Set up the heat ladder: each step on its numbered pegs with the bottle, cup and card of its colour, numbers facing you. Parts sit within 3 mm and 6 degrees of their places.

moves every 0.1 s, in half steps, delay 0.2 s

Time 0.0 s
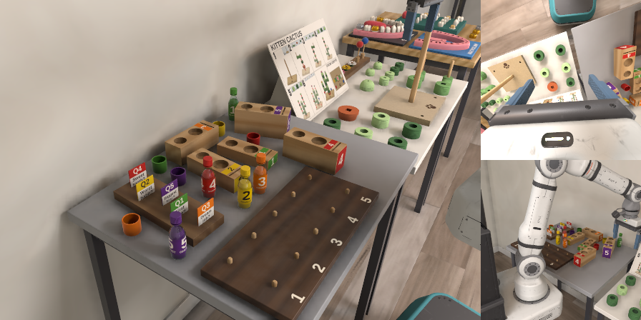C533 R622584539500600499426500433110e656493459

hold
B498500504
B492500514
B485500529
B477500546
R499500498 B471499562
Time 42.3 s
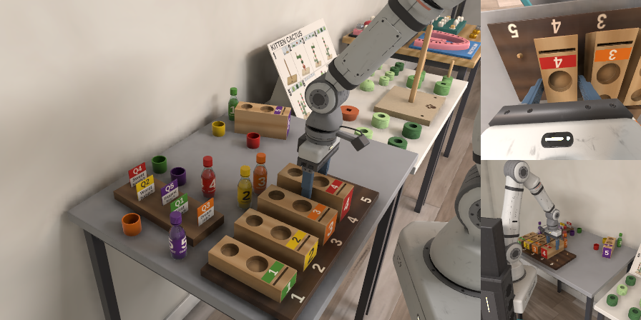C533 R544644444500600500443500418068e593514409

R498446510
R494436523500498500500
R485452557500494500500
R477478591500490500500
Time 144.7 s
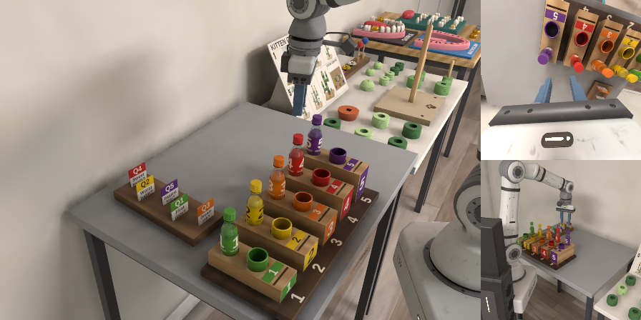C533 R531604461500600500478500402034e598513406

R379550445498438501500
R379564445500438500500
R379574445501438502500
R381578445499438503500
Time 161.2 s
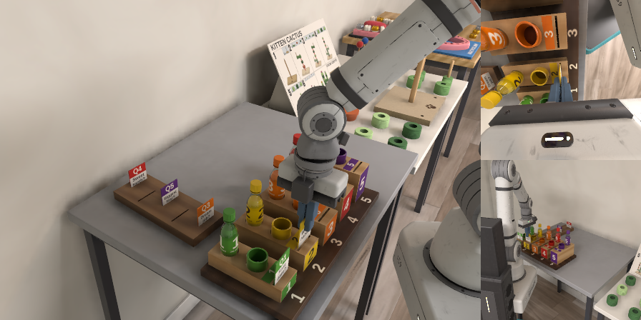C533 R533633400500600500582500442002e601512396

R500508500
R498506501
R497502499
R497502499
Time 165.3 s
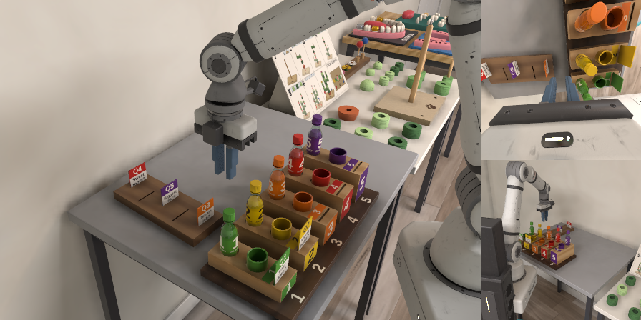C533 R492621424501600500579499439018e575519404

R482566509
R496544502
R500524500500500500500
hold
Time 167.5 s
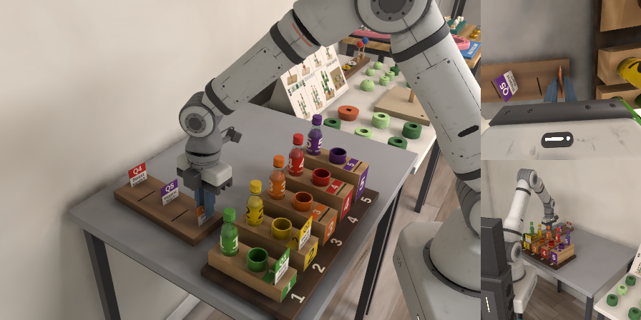C533 R484648428500600500578500437012e553531410

hold
hold
R500486500
R500468500
R502436499
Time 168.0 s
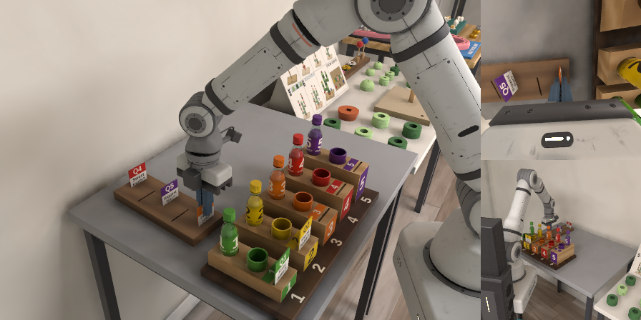C533 R484648428500600500578500437002e553531410

R504408500
R512392498
R527390495
R562390488500498500500
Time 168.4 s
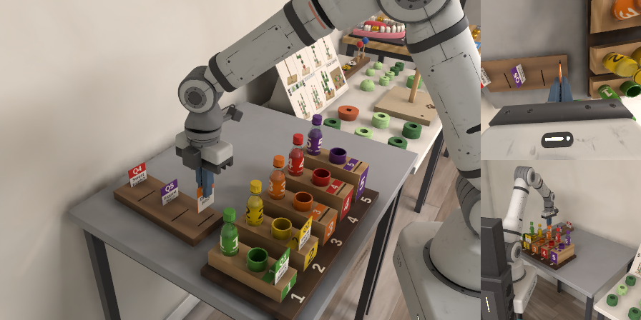C533 R484633428500600500578500437002e560527409

R598394481
R625418476500496500500
R633450474499496498500
R636478475499496498500
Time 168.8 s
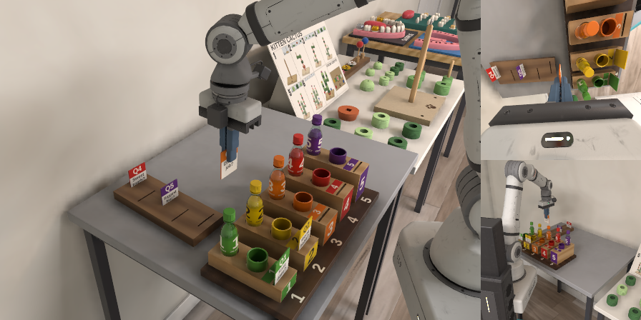C533 R497612426499600500578501438002e579517404

R637496474501496497500
R633518474501496497500
R619538477499496498500
R586564483
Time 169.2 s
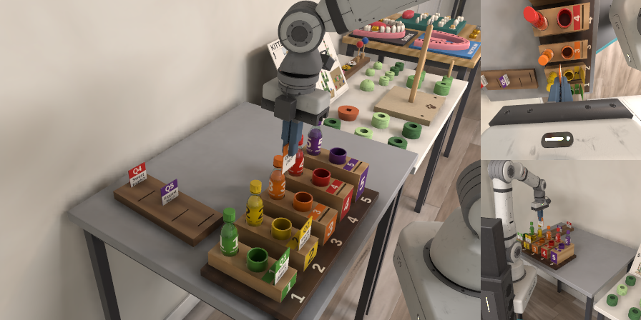C533 R529606420499600500580501441002e608512397

R551580489499498498500
R521582496
R506572499
R501548502
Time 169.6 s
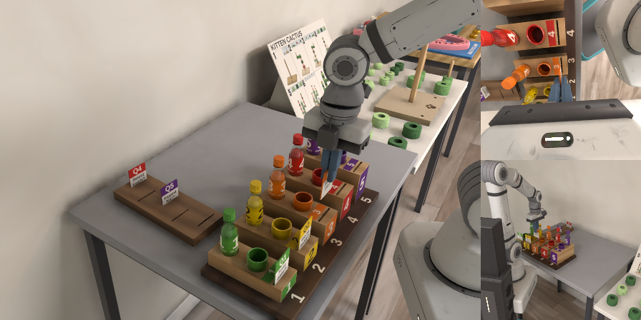C533 R544618417500600500581500442002e620512393

R500526500
R500512500
R500506500
R500504500
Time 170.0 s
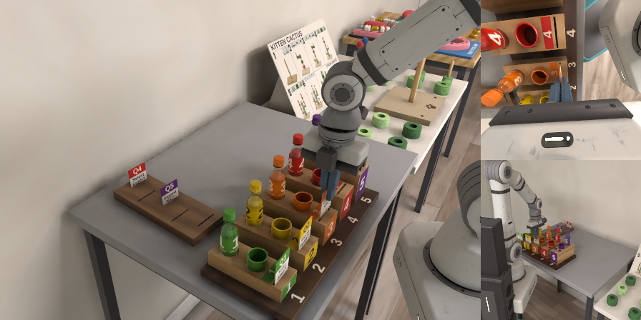C533 R545629417500600500582500442002e613511395

R500502500
hold
hold
hold
R500502500
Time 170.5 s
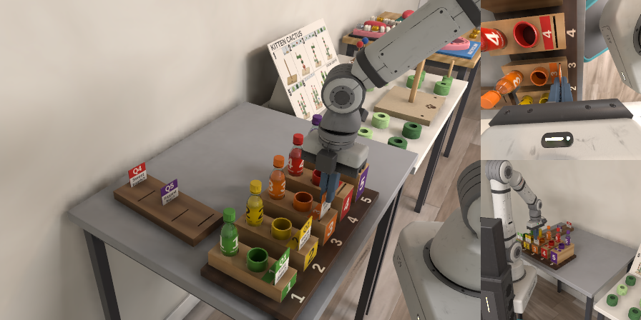C533 R545630417500600500582500442002e612511395

R501504502
R501506502
R498508501
R497506499
R495502498
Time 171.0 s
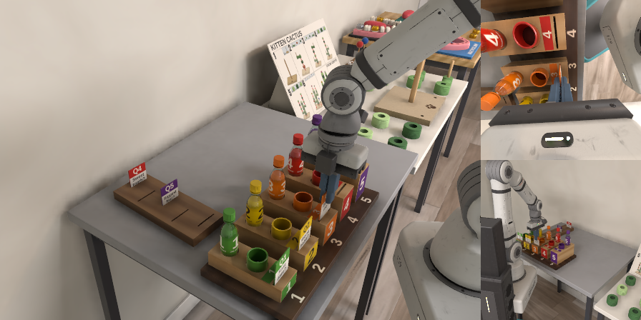C533 R545631417500600500582500442002e611511396

R497502499
hold
R500502500
hold
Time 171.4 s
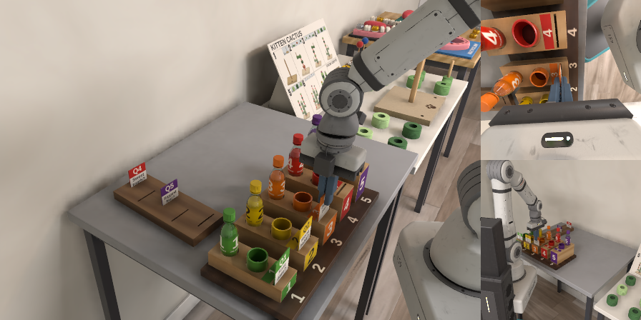C533 R545632417500600500582500442002e610511396

hold
R503504501500498500506
R503508501
R503510501500498500500
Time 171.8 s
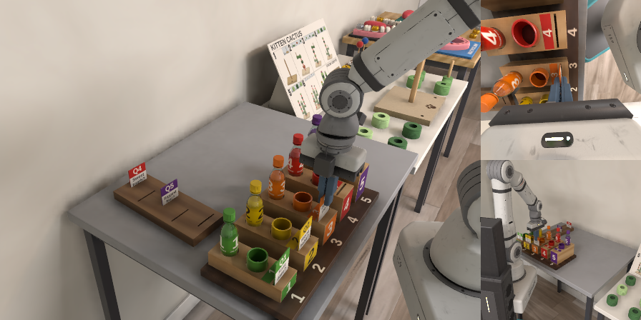C533 R545632417500600500582500442002e610511396

R500508500500496500500
R500506500500496500500
R500504500500496500500
hold
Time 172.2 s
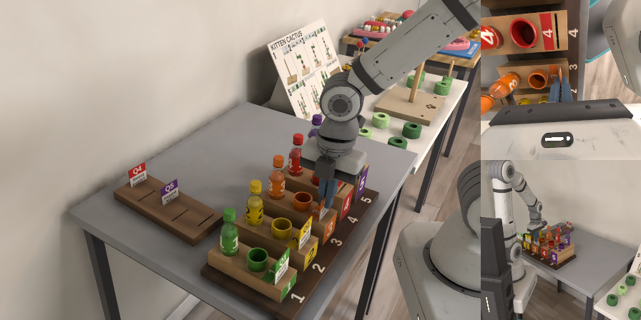C533 R545634417500600500583500444002e609512397

hold
R500502500500498500512
hold
R500500500
hold
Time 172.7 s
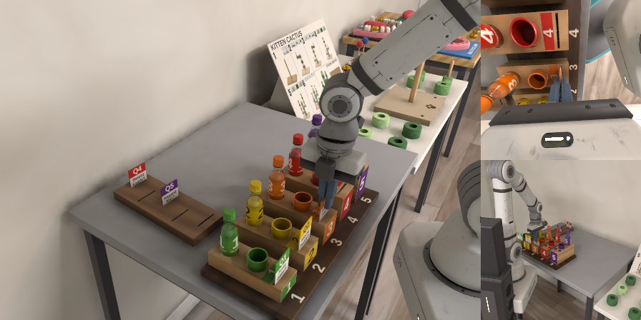C533 R545634417500600500584500445002e608512397

hold
hold
R500486500500500500504
R500468500
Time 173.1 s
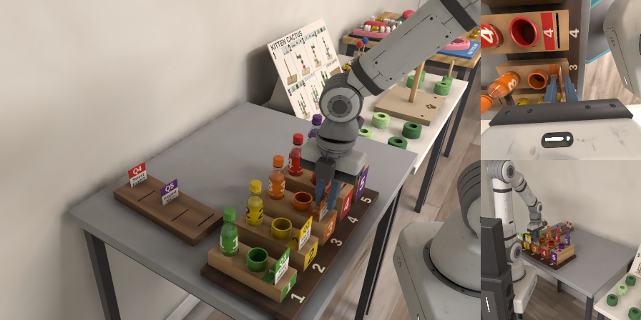C533 R545634417500600500584500446014e608512397

R493438504
R476414510500502500500
R443412525
R412428539500502500500
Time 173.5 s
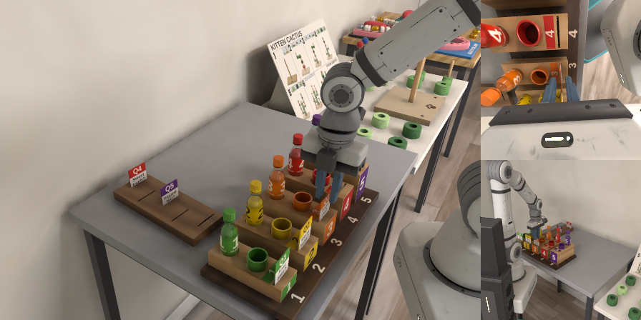C533 R544627418500600500584500446018e613512395

R387462552500504500500
R378488556
R374506556500504500500
R374516556
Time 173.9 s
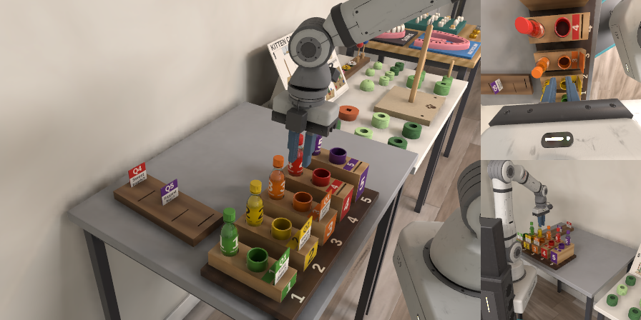C533 R528612425500600500583500444018e605512398

R374526556500504500500
R374534556
R374542556501504502500
R374548556
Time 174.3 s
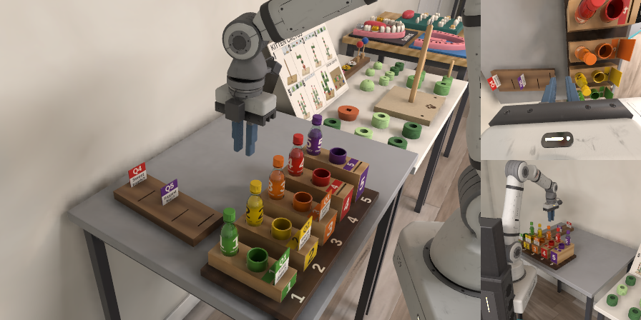C533 R501615436501600499581499442018e579518408

R375552558501504502500
R374556556501504502500
R374554556501504502500
R377550555501504502500
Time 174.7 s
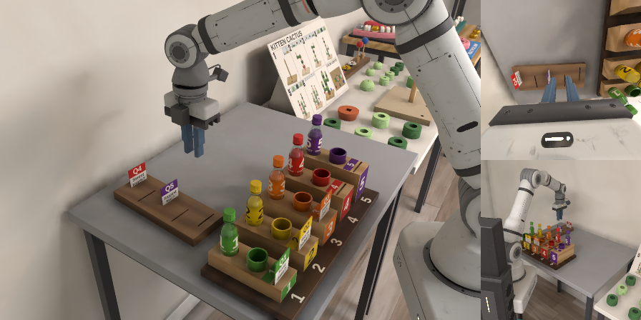C533 R474624448501600499580499440018e554532418

R393544549
R413538541501502502500
R446526526
R475520513
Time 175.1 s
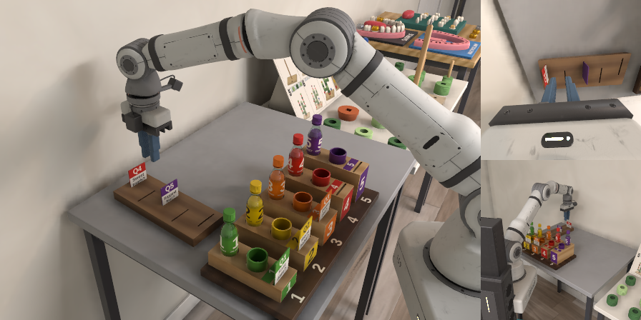C533 R448633459501600499578499438018e533557426

R493508504
R498504501
hold
hold
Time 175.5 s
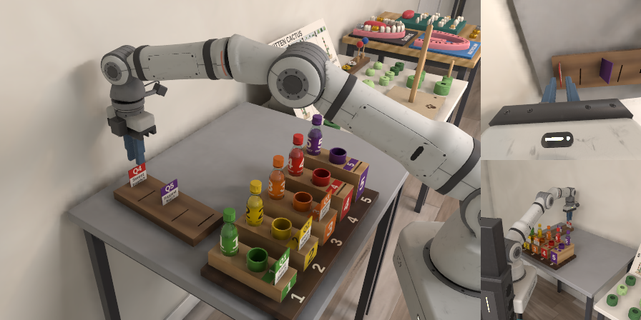C533 R441637463500600500578500437018e527570429

hold
R499502498
R497508499
R497522499
R498532501
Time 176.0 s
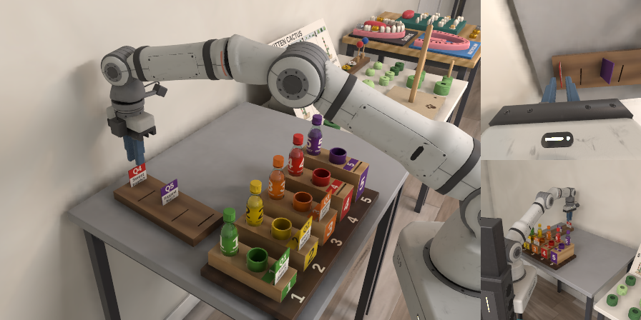C533 R441638463500600500578500437018e527570429

R500538500
R500536500
R502524499
R502512499
